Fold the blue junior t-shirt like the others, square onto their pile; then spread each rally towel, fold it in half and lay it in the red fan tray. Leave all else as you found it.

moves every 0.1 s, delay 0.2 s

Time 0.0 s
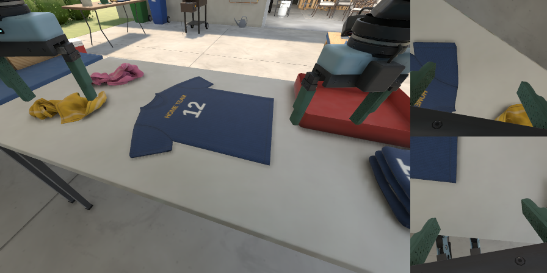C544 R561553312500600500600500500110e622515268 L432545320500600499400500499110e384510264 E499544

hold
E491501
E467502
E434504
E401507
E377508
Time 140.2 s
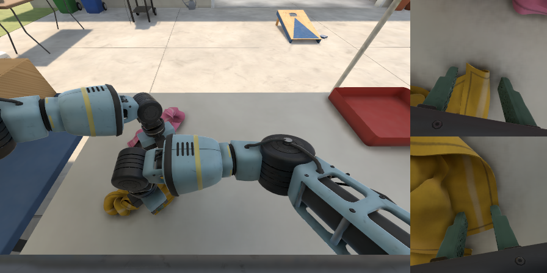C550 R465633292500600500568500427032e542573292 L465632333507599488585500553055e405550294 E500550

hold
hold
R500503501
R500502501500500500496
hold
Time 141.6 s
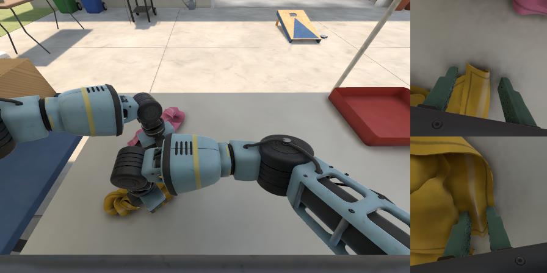C550 R464633292500600500568500427021e541573292 L465632333507599488585500553055e405550294 E500550

hold
R499502501500500500496
hold
R500502501
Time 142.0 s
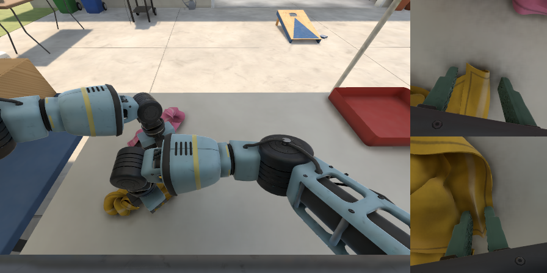C550 R464633293500600500568500427014e541573292 L465632333507599488585500553055e405550294 E500550

hold
R500503501500500501497
R499502502500500500497
hold
R500503501
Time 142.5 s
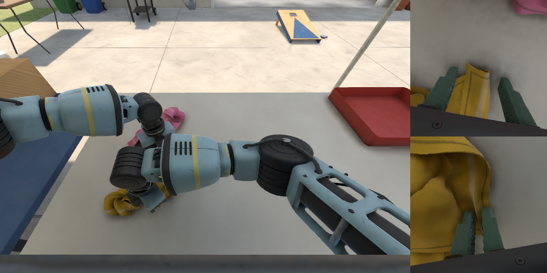C550 R464633293500600500568500427011e541573292 L465632333507599488585500553055e405550294 E500550

R500503500500500501497
R500502501
R500502501500500500503
hold
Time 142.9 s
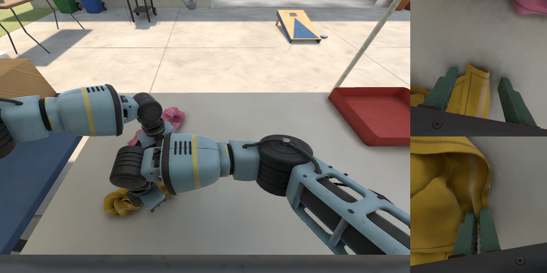C550 R464634293500600500568500427006e541573292 L465632333507599488585500553055e405550294 E500550

R500503501500500500497
hold
R500502501500500500504
hold
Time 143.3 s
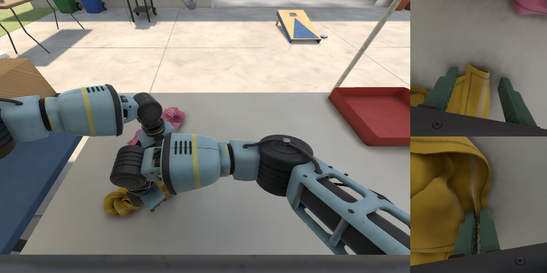C550 R464634293500600500568500427003e541573292 L465632333507599488585500553055e405550294 E500550

R499502501500500500495
hold
hold
hold
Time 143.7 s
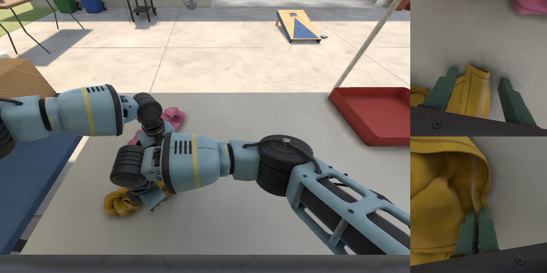C550 R463633293500600500568500427003e540573292 L465632333507599488585500553055e405550294 E500550

R500503500
hold
hold
R500502501
hold
hold
R500502500
hold
hold
L500500500500500500493
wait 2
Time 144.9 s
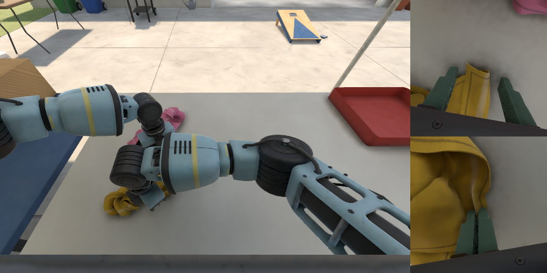C550 R463633294500600500568500427002e540573292 L465632333507599488585500553055e405550294 E500550

hold
L500501500500500500493
hold
hold
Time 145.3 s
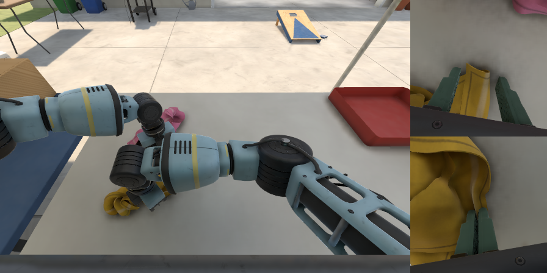C550 R463633294500600500568500427002e540573292 L465632333507599488585500553042e405550294 E500550

hold
L500500501500500500493
hold
L500500500
hold
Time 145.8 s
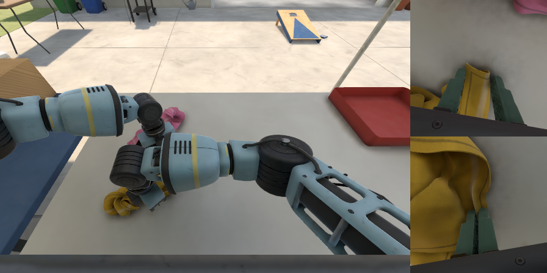C550 R463633294500600500568500427002e540573292 L465632333507599488585500553034e405550294 E500550

L500500500500500500494
hold
hold
hold
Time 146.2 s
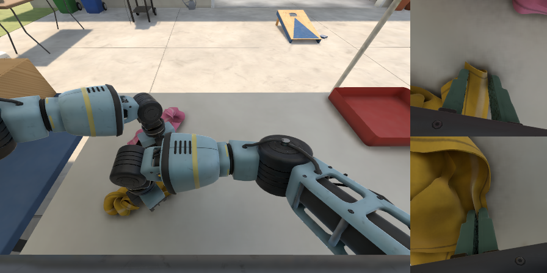C550 R463633294500600500568500427002e540573292 L465632333507599488585500553028e405550294 E500550

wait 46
L500500500500500500490
L500500500500500500490
L499500500500500500490
L499500500500500500503
L500500500500500500497
Le502497501
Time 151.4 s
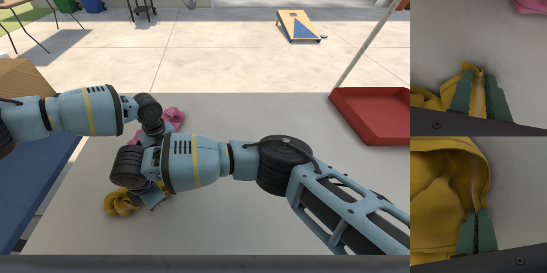C550 R463633294500600500568500427002e540573292 L465632333507599488585500553016e405550294 E500550

L500501501500500500495
hold
hold
hold
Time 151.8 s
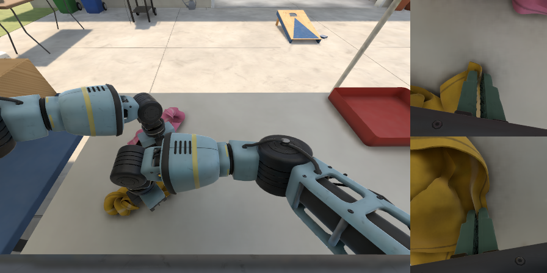C550 R463634294500600500568500427002e540573292 L465632333507599488585500553006e405550295 E500550

L500500500500500500495
hold
L500500500
hold
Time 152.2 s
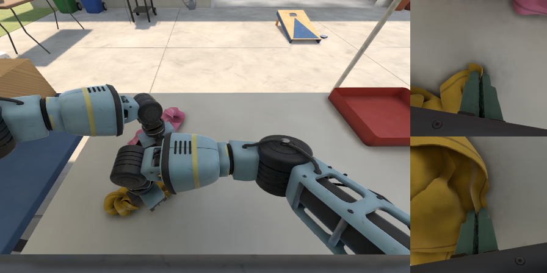C550 R463634294500600500568500427002e540573292 L465633333507599488585500553003e405550295 E500550

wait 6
R500500500 L500498500
R501497500500499500500 L500495501501499501500
R502493500500498500500 L500492502
R502490500500497500500 L500491501502499501500
R502487500500496500500 L500489502502498501500
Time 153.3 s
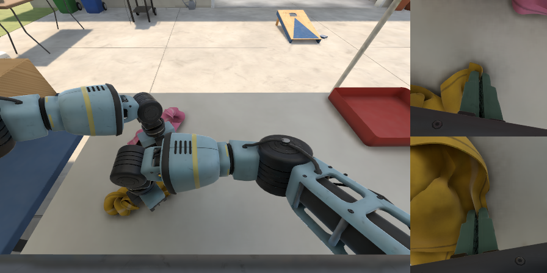C550 R463634294500600500569500427002e541573292 L465632333507599488585500553003e405549294 E500550

R503485499500495500500 L499486502503498502500
R505482499500494499500 L500483503503497502500
R506479500500493499500 L500481503503497503500
R507476499500492500500 L500478503504497503500e500483500
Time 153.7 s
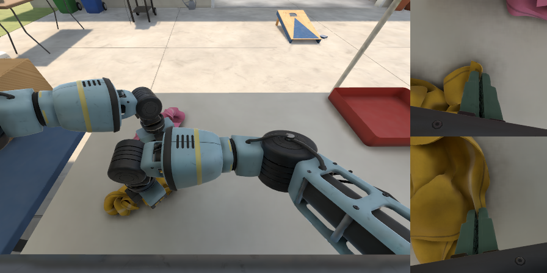C550 R464629293500600500572500431002e542571293 L465627334505599492584500555003e404546294 E500550

R509475499500491500500 L500477503505496503500e499481499
R512475500500488500500 L501476502503495502500
R513476501500486500500 L502477502501494501500
R516477502500484499500 L502477502500493501500
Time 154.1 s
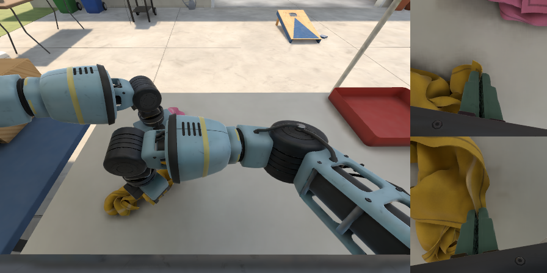C550 R468618293500600500580500440002e545566295 L465617335501600499580500559003e404540294 E500550

R518477503500483499500e516483507 L503477501500492501500
R520478503500483500500 L504478501500492500500
R521479504500483500500 L504479501500493500500
R523480505500483499500 L504480502500493500500
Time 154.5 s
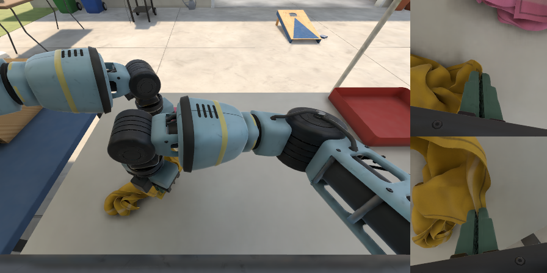C550 R474608294500600501592500461002e551559298 L466607336500600500574500567003e404535294 E500550

R524480505500483499500 L505480501500492500500e505486500
R524481506500483499500 L505481501500492500500
R524482506499483500500e524481503 L506481501500492500500
R524483506499483500500e525475502 L506482500500493500500
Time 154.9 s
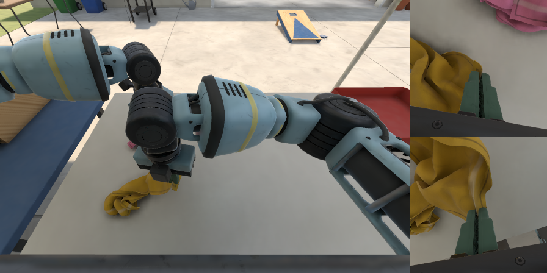C550 R483600295500600501598500482002e560554300 L467599337500600500567500574003e405530294 E500550

R523482507500483499500 L506481500500493500500
R522481507501483499500 L505481501501492499500
R522482507502484498500 L505483500502492499500
R522482508504484498500e520475497 L507482500504493499500
